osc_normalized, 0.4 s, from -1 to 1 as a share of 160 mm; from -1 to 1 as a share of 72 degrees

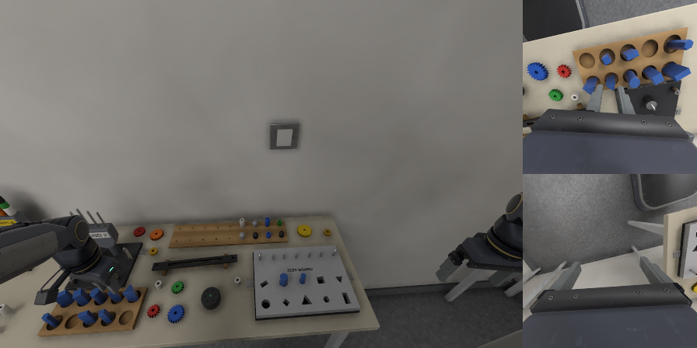R 268 -526 153, 0 0 -100, 19 98 0, 110. L 365 366 80, 1 0 -100, 30 96 0, 26. Base. Camera 58 -9 658, 79 -7 -60, -9 -100 0

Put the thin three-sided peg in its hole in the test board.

[0.000, 0.000, 0.000, 0.000, 0.000, 0.000, -1.00, -0.003, 0.000, -0.150, 0.000, 0.001, -0.021, 0.53, 0.000, 0.000, 0.000]
